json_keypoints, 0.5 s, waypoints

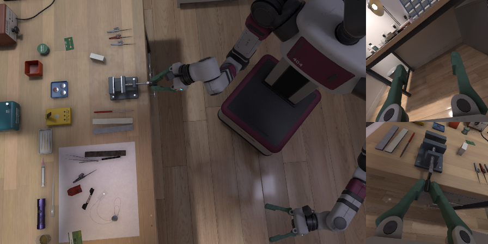R 431 -377 780, 60 -59 -54, -70 -71 0, 10. L 531 246 661, 67 -73 -9, -72 -62 -31, 100. Camera 632 -77 1822, -15 -13 -98, -65 76 0
{"right": {"points": [359.0, -305.9, 844.6, 441.4, -366.2, 779.7, 419.9, -387.8, 779.6]}, "left": {"points": [450.6, 333.9, 672.1, 488.1, 208.5, 642.8, 574.5, 283.1, 679.9]}}

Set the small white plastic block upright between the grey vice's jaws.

{"right": {"points": [358.2, -305.8, 845.7, 446.8, -359.9, 780.9, 412.7, -394.2, 780.9]}, "left": {"points": [450.2, 333.7, 672.3, 487.9, 208.3, 643.0, 574.2, 282.9, 680.1]}}
